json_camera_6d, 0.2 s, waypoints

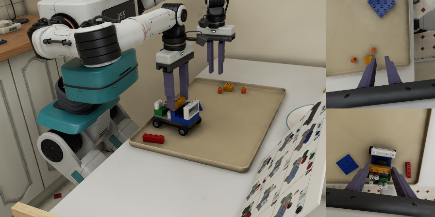R 45 -26 1069, 7 89 45, -58 41 -71, 62. L 196 -144 1299, 7 89 45, -88 -15 45, 25. Base. Camera 1310, -7 -89 -45
{"right": {"position": [0.045, -0.026, 1.069], "rotation": [0.814, 0.212, -0.541, -0.577, 0.407, -0.708], "gripper": 0.062}, "left": {"position": [0.196, -0.144, 1.299], "rotation": [-0.465, 0.429, -0.774, -0.882, -0.153, 0.445], "gripper": 0.025}, "base": [0.000, 0.000, 0.000]}

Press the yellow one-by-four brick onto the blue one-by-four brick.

{"right": {"position": [0.045, -0.025, 1.069], "rotation": [0.814, 0.212, -0.541, -0.577, 0.407, -0.708], "gripper": 0.077}, "left": {"position": [0.197, -0.144, 1.299], "rotation": [-0.465, 0.429, -0.774, -0.882, -0.154, 0.445], "gripper": 0.025}, "base": [0.000, 0.000, 0.000]}
